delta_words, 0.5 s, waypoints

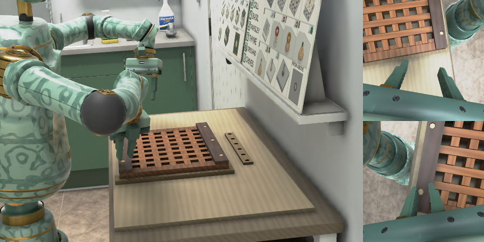R -181 531 1539, -17 94 31, 87 0 49, 21. L -151 463 1904, -10 94 -33, -96 0 27, 60. Base. Camera 606, -2 28 96, 100 5 0

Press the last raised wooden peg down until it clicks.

R right 7 down 18 away 6 L right 1 B500500500
